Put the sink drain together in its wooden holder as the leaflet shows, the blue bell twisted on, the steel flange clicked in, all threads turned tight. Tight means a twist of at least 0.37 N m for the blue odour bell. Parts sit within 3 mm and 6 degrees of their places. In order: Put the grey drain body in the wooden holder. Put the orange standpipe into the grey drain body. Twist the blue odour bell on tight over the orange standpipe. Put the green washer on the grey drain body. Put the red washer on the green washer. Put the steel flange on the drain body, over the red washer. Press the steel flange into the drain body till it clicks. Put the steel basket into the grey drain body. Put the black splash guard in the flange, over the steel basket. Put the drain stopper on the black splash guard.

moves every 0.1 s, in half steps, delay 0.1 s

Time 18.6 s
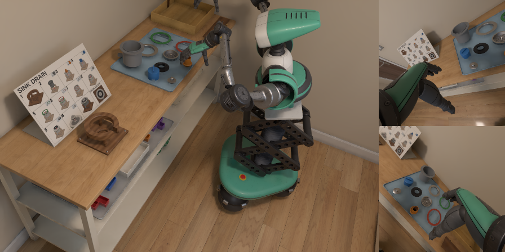C546 R546719676499600500401499516096t515488623i521606624m504606625r487607622l472604602e621718721 L531747591500600500599500485096t515512623i521394624m504394625r487393622l472396602e569727508

hold
B501502500
B505507500
B510515500
B515523500
B520530500
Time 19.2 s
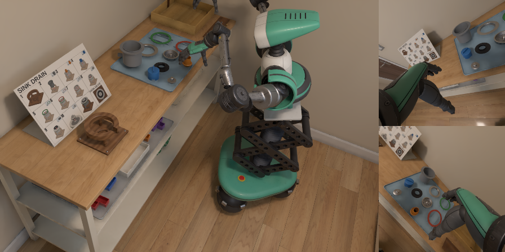C546 R544719674499600500401499516096t515488623i521606624m504606625r487607622l472604602e619718719 L529746589500600500599500485096t515512623i521394624m504394625r487393622l472396602e566727506

B524536500
B528543500
B532548500
L498500496 B535553500
B538557501
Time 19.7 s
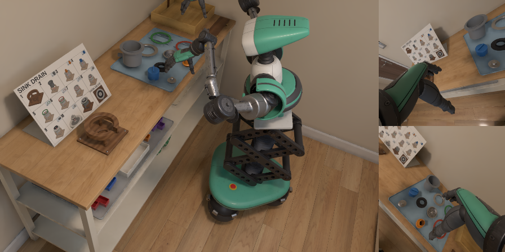C546 R527719655499600500401499516096t515488623i521606624m504606625r487607622l472604602e604718702 L512747570500600500599500485096t515512623i521394624m504394625r487393622l472396602e551727489

B539560501
R501498497 B541562501
B542563500
B542563500
B541562500
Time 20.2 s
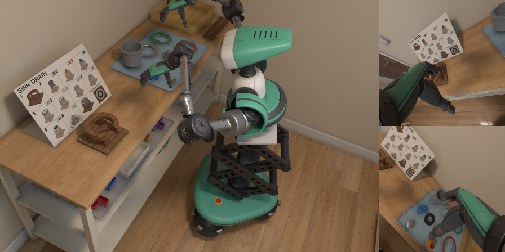C546 R501719627499600500401499516096t515488623i521606624m504606625r487607622l472604602e579718676 L487747542500600500599500485096t515512623i521394624m504394625r487393622l472396602e527727462

B540561500
B539559500
B536555500
B533550501
B530545501
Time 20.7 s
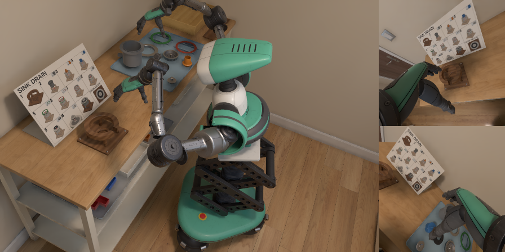C546 R477719601500600500401500516096t515488623i521606624m504606625r487607622l472604602e555718649 L463747516500600501599500485096t515512623i521394624m504394625r487393622l472396602e502727435

B526539500
B521532500
L504498503 B517525500
B512518500
B507510500
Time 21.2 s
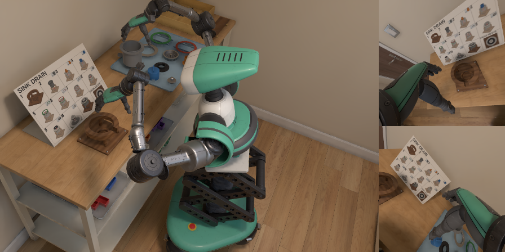C546 R463719585500600500401500515096t515488623i521606624m504606625r487607622l472604602e539718632 L449747501500600501599500485096t515512623i521394624m504394625r487393622l472396602e487727419

hold
hold
hold
hold
hold
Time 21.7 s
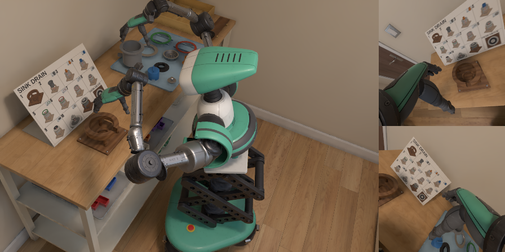C546 R462719585499600500401499515096t515488623i521606624m504606625r487607622l472604602e537718630 L448747500500600500599500485096t515512623i521394624m504394625r487393622l472396602e485727417

R498500510500508500500t500502501i500498501m500498500r500498500l500499501 L492494479502504504500
R500498522499516498500t500507501i500493501m500492500r500492500l500495503 L488488461502508508500
R501498535498526496500t500511501i500489501m500488500r500488500l500492504 L483484437503512512500
R500500542498534496500t500512500i500487500m500488500r500488500l500492504 L479486424504516513500
R497504550498538496500t500512500i500489500m500488500r500488500l501492504 L474490413505518515500
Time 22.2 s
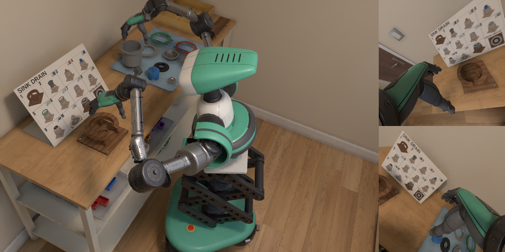C546 R462719590501600499404501528084t515497624i521596626m504597625r488597622l472598606e538718630 L445745491494600502598506479096t515512623i521394624m504394625r487393622l472396602e489730410

R496508553498540496500t500507501i500497500m500498500r500494500l501494503 L473494411505520515500
R497510555498540496500t501528498i500486500m500491499r500495500l501493502 L473496411505518515500
R499512554498540496500t500503500i500497500m500496500l500498501 L474500413505518515500
R499514554498540496500t501516498i500491500m500493500l500498500 L474500413506518517500
R499516554498540496500t499489500i500504500m500500501r500499500 L474500413506518517500
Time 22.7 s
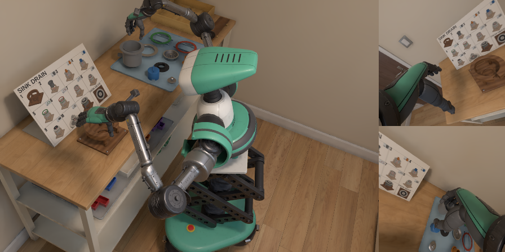C546 R461722603503600496419505559052t515517624i521582626m504585625r488587622l473589609e538719631 L438744469482598508591520464096t515512623i521394624m504394625r487393622l472396602e507740394

R499518554496540497500m500501500 L472500414507518514500
R499522554496540497500e506504504 L474500417507516514500
R500524555496540497500 L479500433505514511500
R499526554496540497500 L485500450504510509500
R499528554497540499500 L492500473
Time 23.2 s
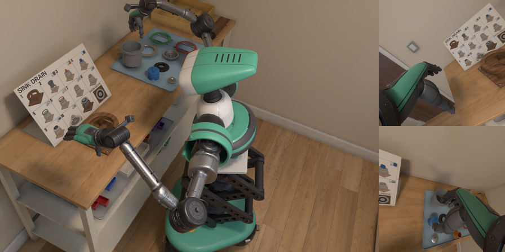C546 R461727616503600491445510583062t514509624i521585626m504586625r488586622l473588609e539720631 L432744450472595516582533453096t515512623i521394624m504394625r487393622l472396602e523746387

R499528554497540499500 L498500490501502502500
R500526555496540500500e505500502 L501500502
R500528555495540498500e506494499 L501500502
R499526554495540498500e505492497
R501528553496540497500e498494496
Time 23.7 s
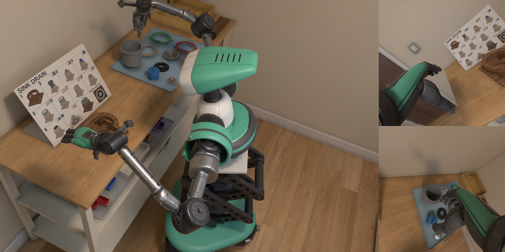C546 R460734630501599486477514596062t514508624i521585626m504586625r488586622l473588609e539721632 L431744448471594518581534452096t515512623i521394624m504394625r487393622l472396602e525747386

R499526554497540499500e496496497
R499526554497540499500e494498496
R501528553496540500500e492498497
R501532553496540500500
R499534554496540500500
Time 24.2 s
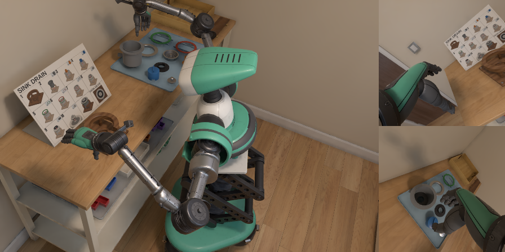C546 R460742643496598482512519598062t514508624i521585626m504586625r488586622l473588609e538720631 L431744448471594518581534452096t515512623i521394624m504394625r487393622l472396602e525747387

R499538554497540499500
R501540553497540499500
R501544553496540502500
R501550553496540502500
R501554553496538502500
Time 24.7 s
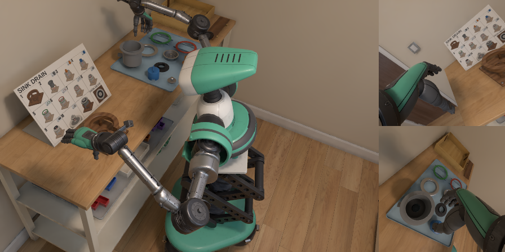C546 R459752656489597480545522587062t514508624i521585626m504586625r488586622l473588609e534723631 L431744448471594518581534452096t515512623i521394624m504394625r487393622l472396602e525747387

R499556549496536502500
R499554545497534504500
R501544535499528503500
R501530526499520503500
R502514513500512500500
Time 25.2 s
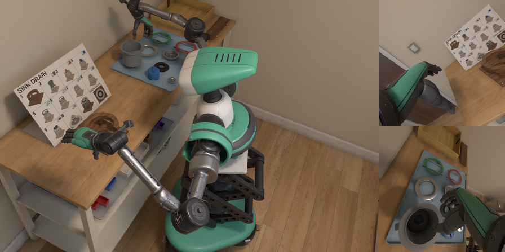C546 R459765667482597482567525570062t514508624i521585626m504586625r488586622l473588609e529728631 L431744448471594518581534452096t515512623i521394624m504394625r487393622l472396602e525747386

R500504504500504500500
hold
hold
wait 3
L501500502
hold
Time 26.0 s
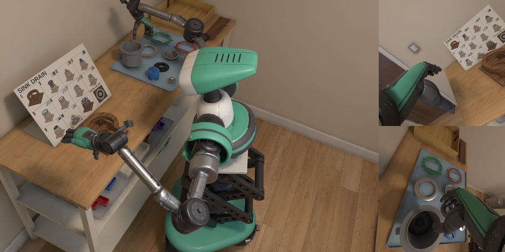C546 R459766669482597482569526567062t514508624i521585626m504586625r488586622l473588609e528728631 L431744448471594518581534452096t515512623i521394624m504394625r487393622l472396602e525747387

hold
hold
R502514499t501506500i500496500m500495500r500495500l500494500
R503528501
R503544501i500496500m500495500r500495500l500494500
R501550502t500504500i500495500m500495500r500495500l499494500
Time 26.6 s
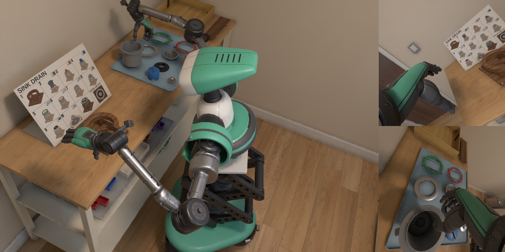C546 R459769669482597482569526568054t515513624i521582626m504581625r488582622l473582609e529729631 L431744448471594518581534452096t515512623i521394624m504394625r487393622l472396602e525747387

R500552500t500504500i500495500m500495500r500495500l500494500e507510506
R500546500t500504500i500495500m500495500r500495500l500494500
R498532496t500504500i500494500m500495500r500495500l500494500 L502498499
R495520494t500504500i500494500m500495500r500495500l500495500
R495508494t500504500i500494500m500495500r500495500l500495500
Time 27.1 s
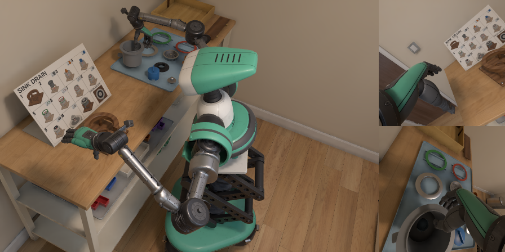C546 R459781668482597482569526567041t515519624i521574626m504574625r488575622l472573609e530732633 L431744448471594518581534452096t515512623i521394624m504394625r487393622l472396602e525747387

Rt500504500i500494500m500495500r500495500l500495500
R499498498t500504500i500494500m500495500r500495500l500495500
Rt500504500i500494500m500495500r500495500l500495500
Rt500504500i500494500m500495500r500495500l500495500
Rt500504500i500494500m500495500r500495500l500495500
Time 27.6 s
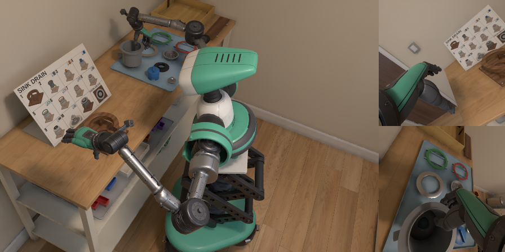C546 R458781668482597482569526567026t515524624i521565626m504566625r488567622l472565609e530733633 L431744448471594518581534452096t515512623i521394624m504394625r487393622l472396602e525747387

Rt500505500i500494500m500495500r500495500l500495500
Rt500505500i500493500m500495500r500495500l500495500
Rt499505500i500493500m500495500r500495500l500495500
Rt499505500i500493499m500495500r500495500l500495500
Rt500505500i500494499m500495500r500495500l500495500
